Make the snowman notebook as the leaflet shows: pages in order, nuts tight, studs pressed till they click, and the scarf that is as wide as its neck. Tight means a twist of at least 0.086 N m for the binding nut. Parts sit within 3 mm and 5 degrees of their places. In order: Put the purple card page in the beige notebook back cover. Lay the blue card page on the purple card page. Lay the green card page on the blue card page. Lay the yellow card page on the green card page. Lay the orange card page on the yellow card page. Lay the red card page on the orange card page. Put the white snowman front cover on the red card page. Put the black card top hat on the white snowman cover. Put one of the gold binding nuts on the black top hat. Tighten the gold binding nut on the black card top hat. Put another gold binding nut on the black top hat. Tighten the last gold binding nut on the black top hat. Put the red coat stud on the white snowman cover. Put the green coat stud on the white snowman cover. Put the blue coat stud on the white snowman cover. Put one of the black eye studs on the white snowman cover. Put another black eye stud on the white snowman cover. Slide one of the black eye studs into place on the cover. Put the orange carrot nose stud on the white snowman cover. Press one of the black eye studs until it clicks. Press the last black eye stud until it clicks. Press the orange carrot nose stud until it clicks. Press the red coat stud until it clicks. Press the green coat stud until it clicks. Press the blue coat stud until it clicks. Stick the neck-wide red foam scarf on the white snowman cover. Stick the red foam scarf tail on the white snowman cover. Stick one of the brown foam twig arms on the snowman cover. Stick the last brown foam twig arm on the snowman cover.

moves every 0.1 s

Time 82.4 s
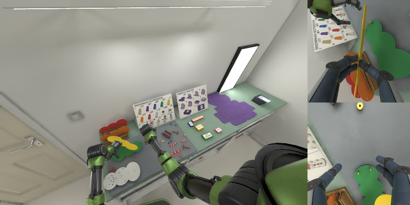C543 R482716367500600500517500401081t500451645i512548647m488548647e532657276 L432700341526559576480581444000t500506644i512493646m488493646e442662225

L509527496503453499500
L508526497502457500500
L506521497502465500500
L504514498501474500500
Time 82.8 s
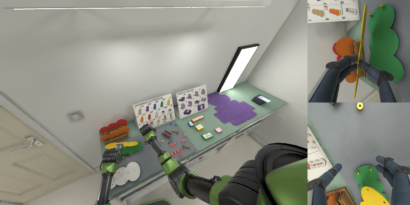C543 R482716367500600500517500401081t500451645i512548647m488548647e532656277 L434708340488558581507582443000t500506644i512493646m488493646e442662219

L503508498
hold
hold
Li500520489m500519490
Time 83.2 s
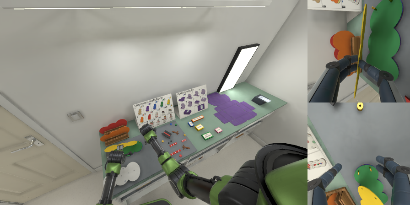C543 R482716367500600500517500401081t500451645i512548647m488548647e532657276 L434710340477557579515582445000t500506644i512493646m488493646e442662219

hold
hold
L500503499
L500508499500499499500
L500516498
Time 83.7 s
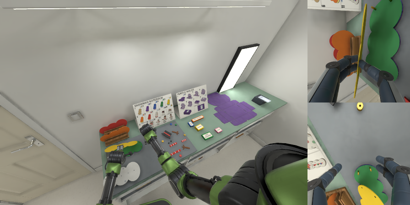C543 R482716367500600500517500401081t500451645i512548647m488548647e532656276 L434712340477557579515582445000t500506644i512493646m488493646e442662219

L500523495
L502528491
L503531487
L504532486
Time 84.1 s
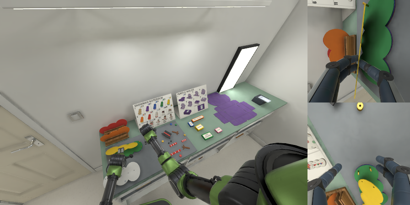C543 R482716367500600500517500401081t500451645i512548647m488548647e532657276 L435720338477557579516582445000t500506644i512493646m488493646e442662218

L504531486
L503526488
L503519492t500484492i500515492m500514493
L502511495t500494497i500505498m500505498
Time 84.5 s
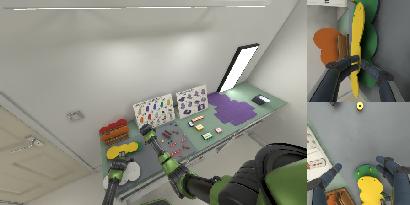C543 R482716367500600500517500401081t500451645i512548647m488548647e532657277 L435728335477557579516582445000t500508645i512494646m488494645e442662216

L501506497t500500499i500499500m500499500
Lt500501499i500497500m500497500
Lt500501499i500496500m500496500
Lt500502499i500495500m500495500
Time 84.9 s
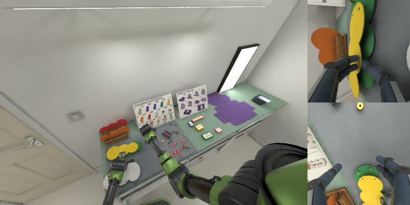C543 R482716367500600500517500401081t500451645i512548647m488548647e532656276 L436729334477557579516582445003t500511645i512491646m488491645e442662216

Lt500504500i500494501m500494501
Lt500504500m500496501
L501499499
L502499496498500499500t500501500
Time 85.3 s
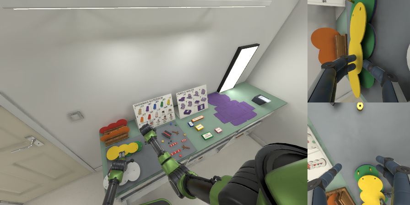C543 R482716367500600500517500401081t500451645i512548647m488548647e532656276 L436729334477558579516582445012t500515645i512486646m488486646e442662216

L503498492496500499500
L505495484493500498500
R500499499 L506490477491502498500t500497500i500503500m500502500
R496500497501499500500 L504479477491507498500t500497499i500503499m500502499
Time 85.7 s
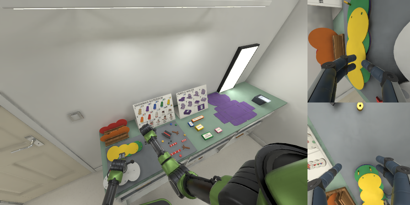C543 R482716367500600500517500401081t500451645i512548647m488548647e532656276 L437728329479564574517577439010t500514645i512487647m488487646e441662214

R490501494501497500500 L501467483491515499500t500491496i500508497m500507497
R479504488500494500500 L494454498489526499500t500499500i500501500m500501500
R468507484500491500500 L487446511488535501500t500498500i500502500m500502500
R459509480500489500500 L482443522487544503500t500495498i500504499m500504499
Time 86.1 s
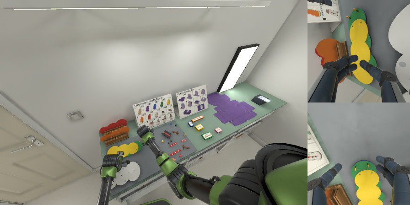C543 R476718364500600500523500403081t500451645i512548647m488548647e531656277 L435715329499572570499570428003t500510644i512490646m488490645e442662215

R454510478500488500500 L479444527487549505500t500503501i500498501m500497501
R453509478500488501500 L478450530487553508500t500503502m500498501
R455509478500488501500 L478456532487555511500t500505503m500497502
R464507481500490501500 L478466533487556514500m500499501
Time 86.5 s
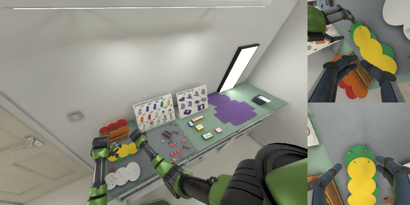C543 R461721357500600500536500407081t500451645i512548647m488548647e526655276 L430700338527581551453558433006t500512645i512489646m488489646e440662235

R474505486500493500500 L478475534486557516500
R485502491 L479484534487557518500
R494501495500498500500 L480490534488558519500
L481496534492558520500
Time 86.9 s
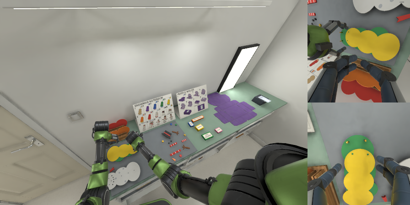C543 R456722354501600500540500408081t500451645i512548647m488548647e523654276 L423695348534592520413538469007t500513646i512488646m488489647e436657257

L481500533496559521500
L481504533500559521500
L481507532504559521500
L481508532508559520500
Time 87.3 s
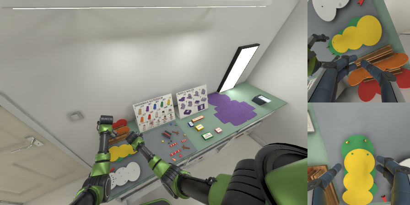C543 R456722354500600500541500409081t500451645i512548647m488548647e523654276 L417697358519598501406518529007t500513646i512488646m488489647e436652267

L481508532512559518500
L482506531514557515500
L482504528515553513500
L486501523514543509500
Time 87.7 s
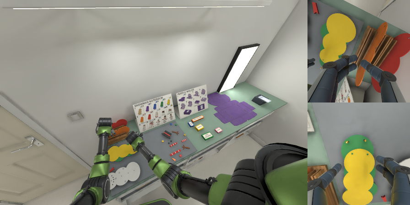C543 R456722354500600500540500409081t500451645i512548647m488548647e523654276 L410699368506600506438499579007t500513646i512488646m488489647e435653266

L489500516511532506500
L494499509508519503500
hold
hold
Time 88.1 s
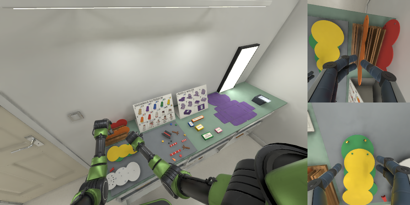C543 R456722354500600500540500409081t500451645i512548647m488548647e523654276 L408699371504599513457490590007t500513646i512488646m488489647e433653264

hold
hold
hold
R497501498500501500500
R492502496500503500500
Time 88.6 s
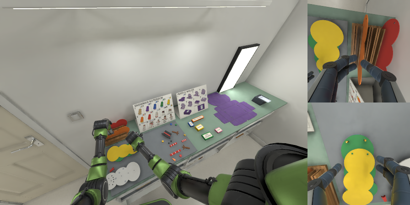C543 R456722354500600500540500408081t500451645i512548647m488548647e523654276 L408699371504599514457489590007t500513646i512488646m488489647e433654264

R482506492500505500500
R474509488500508501500
R470512487500509501500
R472514487500509500500
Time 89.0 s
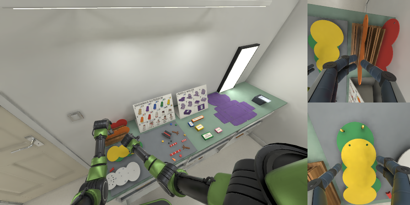C543 R448725351500600500533500405081t500451645i512548647m488548647e518652277 L408699371504599514457489590007t500513646i512488646m488489647e433654264

R479516490500507500500
R487517493
R494515496
R498512498
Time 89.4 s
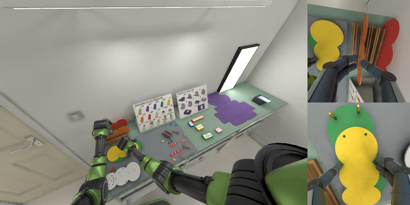C543 R444731349500600500528500404081t500451645i512548647m488548647e513649279 L408699371504599514457489590007t500513646i512488646m488489647e433654264

hold
hold
R502501499
Rt500505500i500496500m500496500
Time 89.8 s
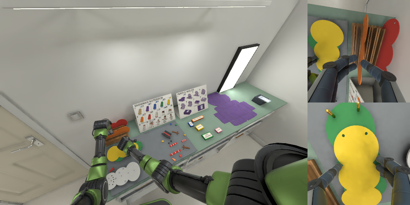C543 R443732349500600499528499404081t500451645i512549647m488548647e512648280 L408699371504599514457489590007t500513646i512488646m488489647e433654264

Rt500511500i500488500m500489500
Rt500507500i500495500m500495500
Rt500513499i500490499m500489499
Rt500517498i500487499m500486499
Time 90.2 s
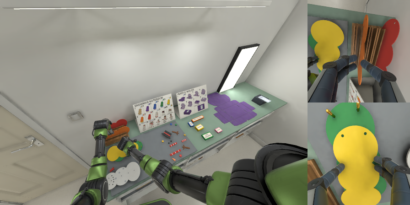C543 R443731349500600499528499404068t500459645i512543646m488544647e512649280 L408699371504599514457489590007t500513646i512488646m488489647e433654264

Rt500517498i500486499m500485499
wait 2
R502498499
R503495499501499500500
R504487500501495500500
R507479501501492501500
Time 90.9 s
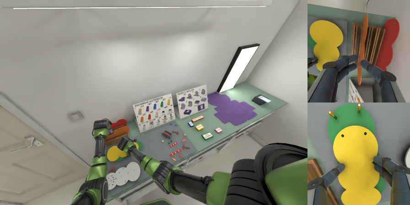C543 R444730349500600500530500405068t500459645i512542647m488544647e513649279 L408699371504599514457489590007t500513646i512488646m488489647e433653264

R513477503500490501500
R519480505500490501500
R523489507
R523496508
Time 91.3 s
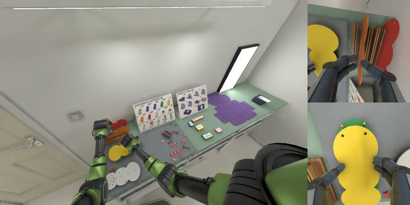C543 R449724351500600500539500408068t500459645i512542647m488544647e519652277 L408699371504599514457489590007t500513646i512488646m488489647e433654264

R518501507
R512502504
R507502502
hold
